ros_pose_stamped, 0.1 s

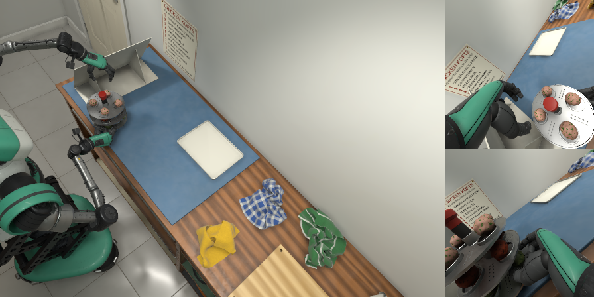R 494 100 53, 62 71 -33, 75 -66 1, 29, tips 15 16 124, 15 77 126, 6 43 74, -10 40 66, -22 39 60. L 567 203 260, 0 0 -100, -87 50 0, 54, tips 15 -13 124, 24 -81 126, 6 -81 125, -10 -40 66, -21 -39 59. Base. Camera 226 -820 1354, 42 31 -85, 74 -65 13
right_pose: {position: {x: 0.4936, y: 0.1003, z: 0.0529}, orientation: {x: -0.741, y: -0.340, z: -0.528, w: 0.236}}
right_gripper: {position: 0.0289}
right_thumb: {thumb_x: 0.0152, thumb_y: 0.0162, thumb_z: 0.1242}
right_index: {index_x: 0.0153, index_y: 0.0769, index_z: 0.1256}
right_middle: {middle_x: 0.0063, middle_y: 0.0433, middle_z: 0.0738}
right_ring: {ring_x: -0.0098, ring_y: 0.0399, ring_z: 0.0658}
right_little: {little_x: -0.0217, little_y: 0.0392, little_z: 0.0596}
left_pose: {position: {x: 0.5666, y: 0.2025, z: 0.2596}, orientation: {x: -0.500, y: 0.866, z: 0.000, w: 0.001}}
left_gripper: {position: 0.0537}
left_thumb: {thumb_x: 0.0152, thumb_y: -0.0126, thumb_z: 0.1241}
left_index: {index_x: 0.0240, index_y: -0.0813, index_z: 0.1256}
left_middle: {middle_x: 0.0063, middle_y: -0.0813, middle_z: 0.1253}
left_ring: {ring_x: -0.0096, ring_y: -0.0404, ring_z: 0.0657}
left_little: {little_x: -0.0214, little_y: -0.0391, little_z: 0.0593}
base: {forward: 0.0000, left: 0.0000, turn_left: 0.000}

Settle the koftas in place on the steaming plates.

right_pose: {position: {x: 0.4944, y: 0.1005, z: 0.0531}, orientation: {x: -0.741, y: -0.340, z: -0.528, w: 0.237}}
right_gripper: {position: 0.0245}
right_thumb: {thumb_x: 0.0152, thumb_y: 0.0212, thumb_z: 0.1242}
right_index: {index_x: 0.0153, index_y: 0.0719, index_z: 0.1256}
right_middle: {middle_x: 0.0063, middle_y: 0.0433, middle_z: 0.0740}
right_ring: {ring_x: -0.0099, ring_y: 0.0398, ring_z: 0.0658}
right_little: {little_x: -0.0213, little_y: 0.0393, little_z: 0.0590}
left_pose: {position: {x: 0.5665, y: 0.2025, z: 0.2596}, orientation: {x: -0.500, y: 0.866, z: 0.000, w: 0.001}}
left_gripper: {position: 0.0540}
left_thumb: {thumb_x: 0.0152, thumb_y: -0.0127, thumb_z: 0.1241}
left_middle: {middle_x: 0.0063, middle_y: -0.0813, middle_z: 0.1252}
left_ring: {ring_x: -0.0097, ring_y: -0.0402, ring_z: 0.0659}
left_little: {little_x: -0.0212, little_y: -0.0392, little_z: 0.0593}
base: {forward: 0.0001, left: -0.0001, turn_left: 0.000}
